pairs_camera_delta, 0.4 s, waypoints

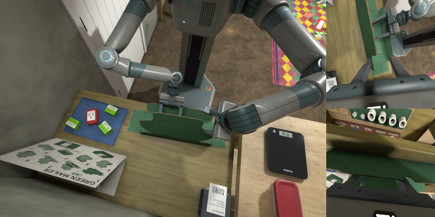R 32 82 928, -12 94 32, 98 16 -11, 91. L 196 62 713, -10 13 99, 23 -96 15, 68. Base. Camera 896, -3 -42 -91

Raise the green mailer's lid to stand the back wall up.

R: position x=+0 y=+4 z=+12 rotation rx=-3.0 ry=-0.5 rz=+0.2 | L: position x=+8 y=-26 z=+26 rotation rx=+0.7 ry=-0.9 rz=+0.6 grip=-21 | base forward=+0 left=+0 turn_left=+0.0
